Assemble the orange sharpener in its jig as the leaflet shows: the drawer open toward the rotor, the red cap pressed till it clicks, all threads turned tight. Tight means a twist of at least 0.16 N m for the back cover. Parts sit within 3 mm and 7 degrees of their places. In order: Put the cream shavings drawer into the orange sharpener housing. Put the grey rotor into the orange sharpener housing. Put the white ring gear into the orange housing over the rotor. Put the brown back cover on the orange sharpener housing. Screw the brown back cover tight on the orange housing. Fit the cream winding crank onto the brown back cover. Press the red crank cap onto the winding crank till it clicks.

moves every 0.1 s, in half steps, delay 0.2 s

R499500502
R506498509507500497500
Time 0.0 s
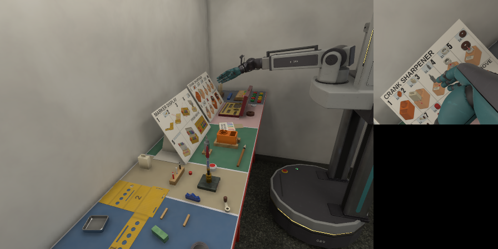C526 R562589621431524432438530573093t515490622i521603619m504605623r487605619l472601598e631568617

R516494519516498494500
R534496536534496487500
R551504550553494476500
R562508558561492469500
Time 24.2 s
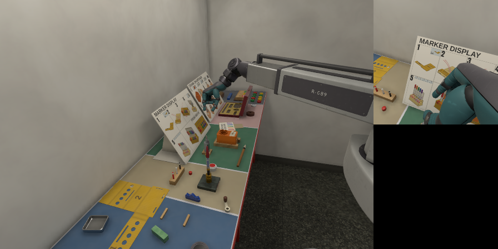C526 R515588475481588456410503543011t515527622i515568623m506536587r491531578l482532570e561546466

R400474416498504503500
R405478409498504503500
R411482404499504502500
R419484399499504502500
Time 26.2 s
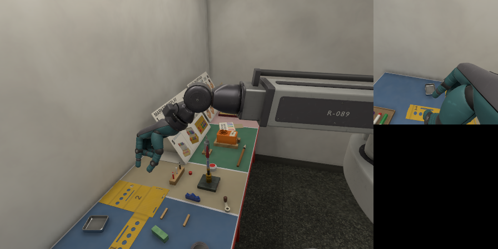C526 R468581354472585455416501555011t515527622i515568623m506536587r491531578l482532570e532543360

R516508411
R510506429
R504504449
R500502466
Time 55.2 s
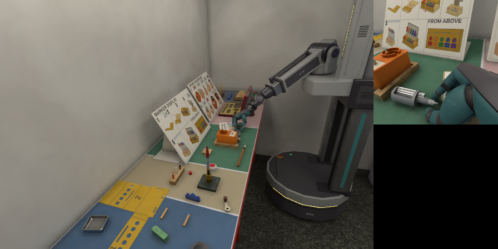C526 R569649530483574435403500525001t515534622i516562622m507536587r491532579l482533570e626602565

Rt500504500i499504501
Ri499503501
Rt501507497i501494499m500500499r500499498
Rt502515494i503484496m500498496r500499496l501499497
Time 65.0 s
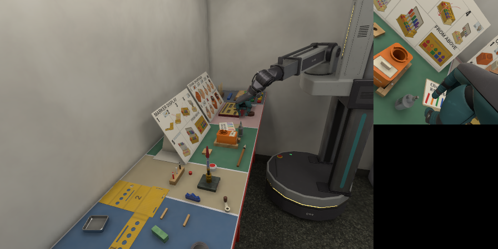C526 R573618518504600498413504549007t515530622i515567623m507536587r492531578l482532570e617564524

R518518520455538540500i500501500
R515522513462536537500t501504499i501497500m500499499r500500499
R511522508471530531500t502513496i502487498m501498496r501499496l501499497
R507520507477522526500t502519493i503481495m501498496l502499496
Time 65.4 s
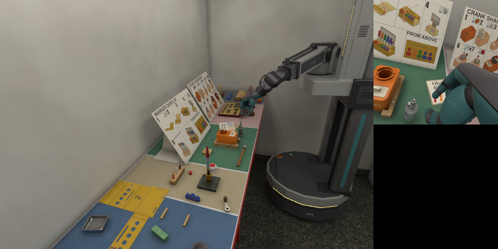C526 R576620521471591470429501571005t515531621i516565623m506536586r491531578l482532570e632571533

R502516504486514517500t499493502i499505501m500501502r500500501l500501501
R500512503494508508500i498511502m500501503l500501502
R499508502i498511502m500501503
Rl500500502
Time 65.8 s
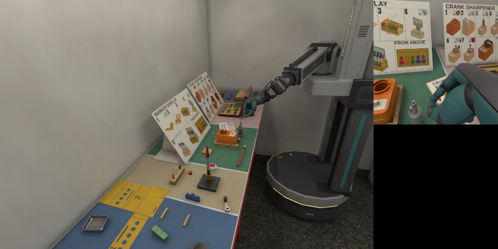C526 R577624521455582465438500579000t515534621i516562622m506536586r492531578l482532569e638578534

hold
hold
R492500497t500503500i500499500
R482502490i500498500r500500499
R472508481t501510497i501491498m500500498r500500497l501500498
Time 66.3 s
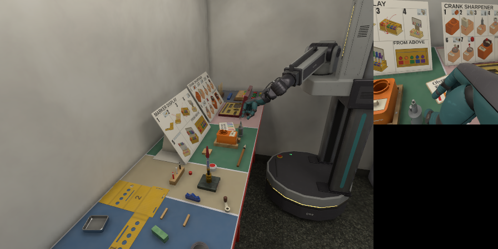C526 R577624521455582465438500579007t515529622i515566623m507536587r492531579l482532570e637579533

R470514477t500501500i500498500m500501500r500500499l500501500
R473518479t501505498i501495499m500500499r500500499l501500500
R480520486t501510496i502490497m500498496r500499496l501500497
R487516494t500497501i500502500m500500501r500500501l500500501
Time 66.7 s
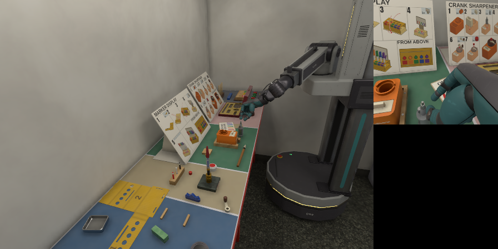C526 R571626516455582465438500579000t515535621i516561622m507536586r492531577l482532569e632581529

R492510497r500500501
Rt500498501i499507502m500501502r500500501
Rt501507498i500498500m500499497r500499497l501500498
R498500503t501509497i501494499m500498496r500499496l502499496
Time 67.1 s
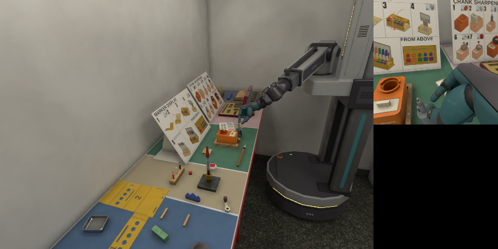C526 R569629515455582465438500579000t515534621i516561622m507536586r492531578l482532570e630583527

Rt499495502i499504501m500500502r500500501l500501501
Rt499492502i499504500l500501503
Rt499492502i499504501l500501502
Rl500500502
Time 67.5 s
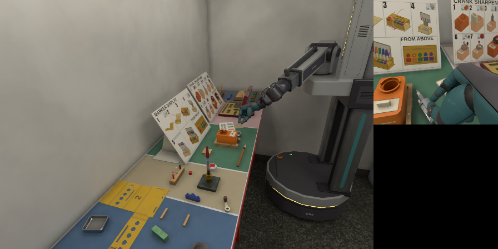C526 R569629515455582465438500579000t516538621i516561622m507535585r492531577l482532568e630583527

Rl500500501
hold
hold
hold
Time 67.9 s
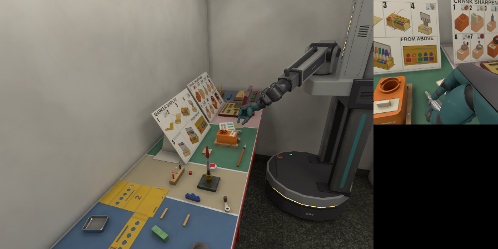C526 R569629515455582465438500579003t515532622i516563622m507536587r492531578l482532570e630583527

hold
hold
hold
hold
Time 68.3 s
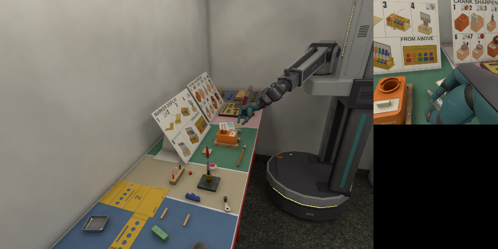C526 R569629515455582465438500579003t515532622i516563622m507536587r492531578l482532570e630583527

hold
R491498506500496500500t500498500i500502500
R480498511501486498500
R471502514505462493500
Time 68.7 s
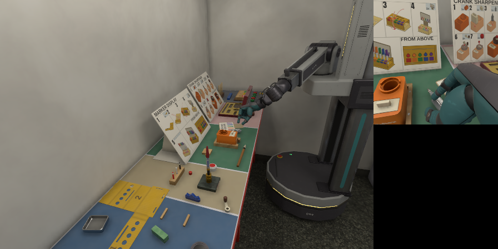C526 R569629515455582465438500579003t515532622i516563622m507536587r492531578l482532570e629583528

R467506516509438491500
R471504517509436494500
R479502512507446497500
R481502509507452497500
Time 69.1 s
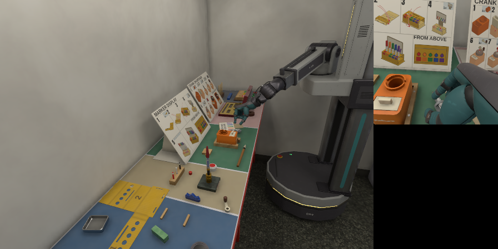C526 R563630517472586457417500556005t515530622i516565623m507536587r492531578l482532570e622582540

R481502509508454499500
R481502509508454499500
R483502507507454500500
R484502506507454500500
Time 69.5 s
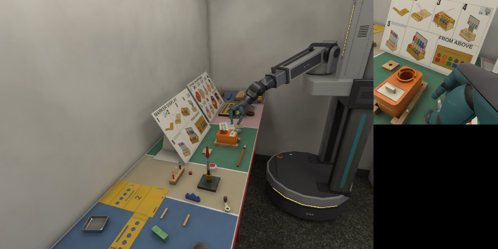C526 R560631518489589455403500523006t515530622i516565623m507536587r492531578l482532570e614582549

R483504507508452499500
R477506508512436501500
R473508508514418505500
R473510508514410508500
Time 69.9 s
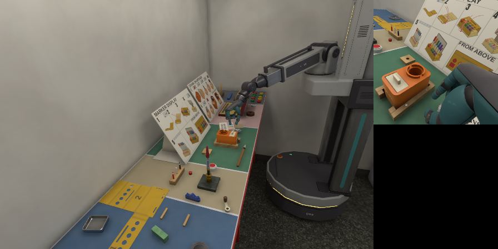C526 R558632519505592460401500488006t515530622i516565623m507536587r492531578l482532570e603582555

R473510508514408508500
R474510509512408511500
R475512507511410512500
R477514508508416513500
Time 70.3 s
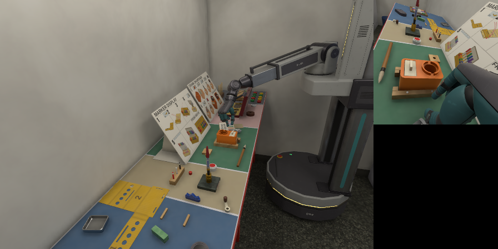C526 R553634521519595477423500437006t515530622i516565623m507536587r492531578l482532570e587582560

R480516508506422512500
R485516507503436510500
R489516505501452508500
R494514505501468506500
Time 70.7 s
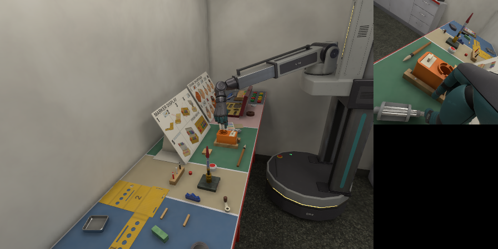C526 R548638523517598496479500402006t515530622i516565623m507536587r492531578l482532570e564584559

R495512504500482503500
R498508503
hold
hold
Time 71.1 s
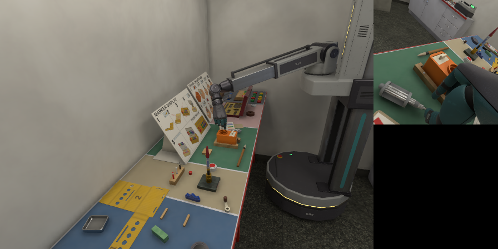C526 R547640524514599499500500400006t515530622i516565623m507536587r492531578l482532570e560586558

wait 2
R502504501500498500500
R506512502500494500500
R509520501500492500500
R510526500500492500500
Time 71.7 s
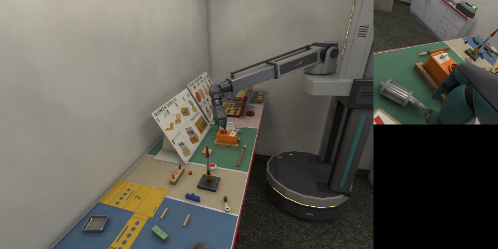C526 R547641524514599500501500400006t515530622i516565623m507536587r492531578l482532570e560587557

R509524501500494500500
R506520502
R502514501
R502508501
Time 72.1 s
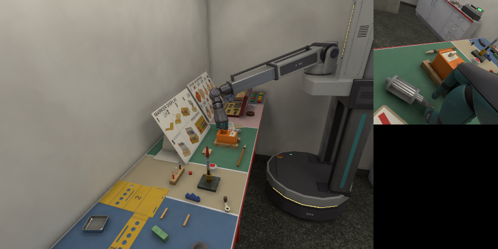C526 R549647524514599501506500400006t515530622i516565623m507536587r492531578l482532570e561592557

R500504503
hold
hold
hold
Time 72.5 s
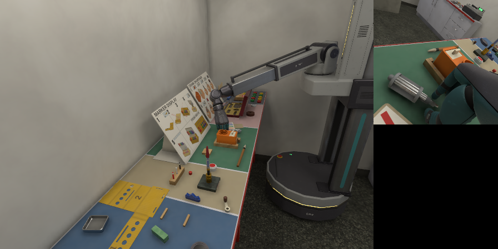C526 R549648524514599501506500400006t515530622i516565623m507536587r492531578l482532570e561593557

hold
R500498500
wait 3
Rt500503500i500497499
Rt500505500i500495499
Ri500498500
Rt500504500i500502500
Rt500504500i500502500
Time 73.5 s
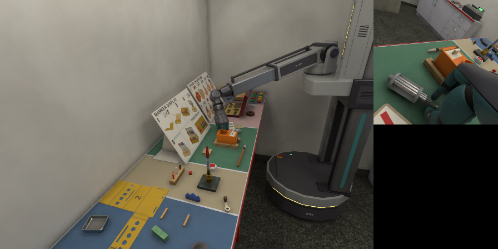C526 R549648524514599501506500400000t515533622i516561622m507536587r492531578l482532570e561593557

Ri500498499
Rt500504500i500499500
Rt500504500i500503501
Rt500504500i500503501
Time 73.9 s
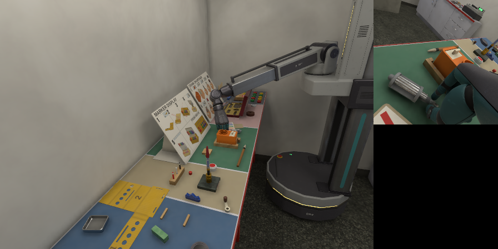C526 R549648524514599501506500400000t515537622i516562622m507536587r492531578l482532570e561593557

Rt500504500i500499500
Rt499505499i500496499m500500499
Ri500495499
hold
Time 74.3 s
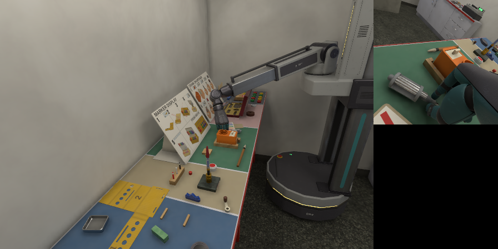C526 R549648524514599501506500400000t515539623i516562622m506537588r492531578l482532570e561593557

Rt500503499i499504501
Rt501509496i500499500m500498497r500500497l501500499
Rt501513494i501493498m500498496r500499496l502499496
Rt501515494i502488497m500498496r500499496
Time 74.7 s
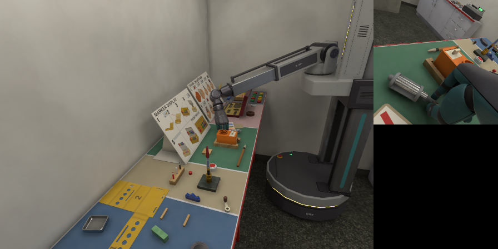C526 R549648524514599501506500400000t515541622i516563622m506537587r492531578l482532570e561593557

Rm500498496r500499496l502499496
Rm500498496r500499496l501499496
Rm500498496r500499496l501499496
Rm500498496r500499496l501499496
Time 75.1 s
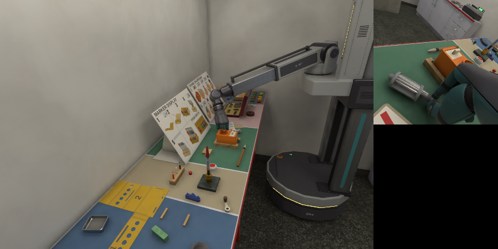C526 R549648524514599501506500400000t516543621i516561622m506537585r492530573l483531565e561593557

Rm500498496r500499496l501500497
Rm500498496r500499496l501500497
R499498504500506500500m501498496r500499496
R499498509500514500500m501498496r500499496l500501498
R501498513500524500500
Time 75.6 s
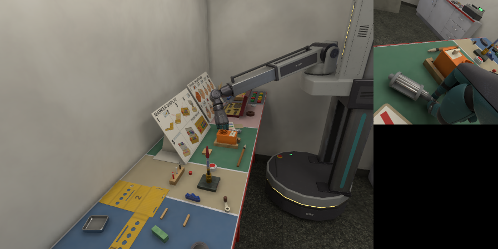C526 R549648524514599501505500400000t516543621i516562622m506536583r492528569l484530559e561593557

R504496515500534500500
R507496517500540500500m500499496r500501498l500501499
R508498520500544500500
R510500521498550499500
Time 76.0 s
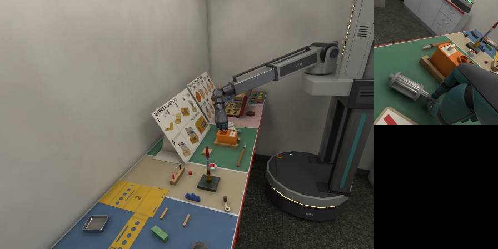C526 R550648526514599498485500401000t516543621i516562622m506536582r492528566l483531557e568592561

R515500520500554500500m500499496r499501498
R518500520500558500500
R521500519499560502500t501512495m500499496
R525498517499560502500m501499496
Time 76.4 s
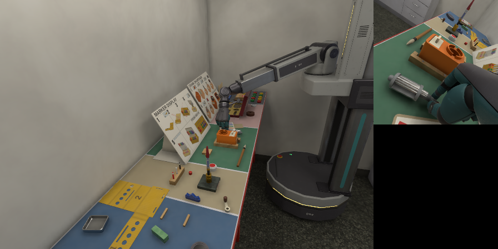C526 R553648530513599493450501413000t516544621i516562622m506536579r492529564l483531556e582592564

R529498515500562500500
R528500512502562501500m500499496
R530500509502562501500
R531498505500560500500
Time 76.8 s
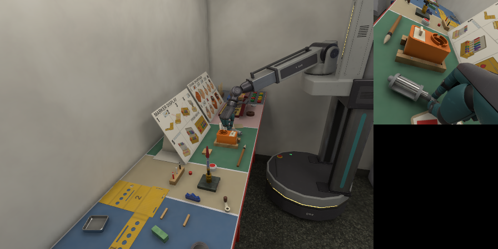C526 R558648533508599488417500444000t515544621i516562622m507535575r492529564l483532556e600591563

R530498502500558500500m500499498
R530500499502556501500
R528502498503552500500
R525502496501548498500m501499498
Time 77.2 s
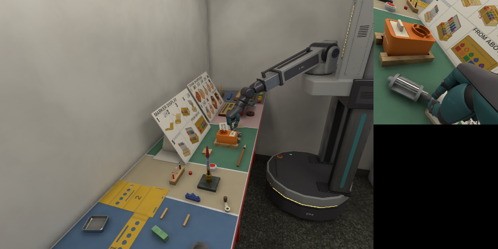C526 R564648533502599485401500485000t515544621i516562622m506534572r492529564l483531556e613590555

R521502495500542500500
R518502495502536501500
R513502495503530500500
R510502497501522498500
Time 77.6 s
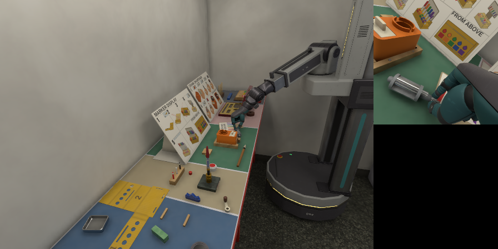C526 R569648532497599485402500518000t515544621i516562622m507534571r492529564l483531556e620590547

hold
Rt502511495m500499498
hold
hold
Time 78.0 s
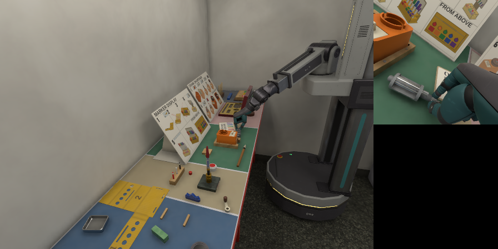C526 R571648531496599487405500531000t515544621i516562622m507534571r492529564l483531556e621591544

Rt501505498i500494499m500500499r500500499
Rt499500500i500499500m500501500r500500501
R499500502499500502500t500499500i501500500r499500500
R499500502496500502500i500501500r500500499
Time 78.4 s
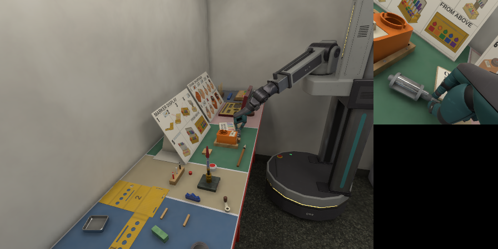C526 R571648531496599487405500531000t515544621i516563622m507533571r492529564l483531556e621591544

R498500503489498502500t500500499i500501500r500500499
R497502508477496506500m500500501r500501500l500500501
R498502510465494508500t500499500r500500501
R498502510463494508500
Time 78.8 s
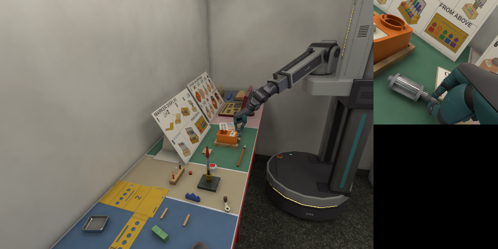C526 R570648531494598481405500530000t515542621i516564622m507534572r492529565l483531556e622592548

R495502511462494510500
R495504511462494510500r500500499
R496502509464494509500
R497502508467494509500i500499500
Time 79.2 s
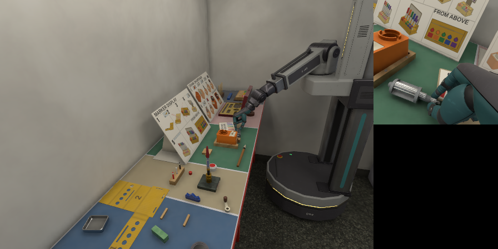C526 R570649532489589456403501525000t515541621i516564622m507534573r492529566l483531557e624596560

R497502508473496508500i500498500
R497502508479498505500
hold
Rt500501500
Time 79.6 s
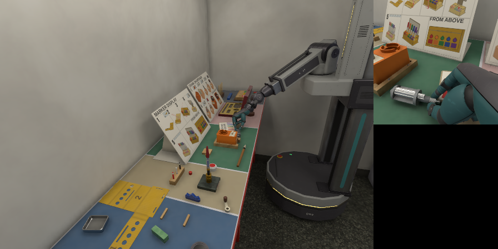C526 R569649532486577437402500521000t515541621i516563622m507534573r492529566l483531557e625602567

R499500502497500500500
hold
hold
hold
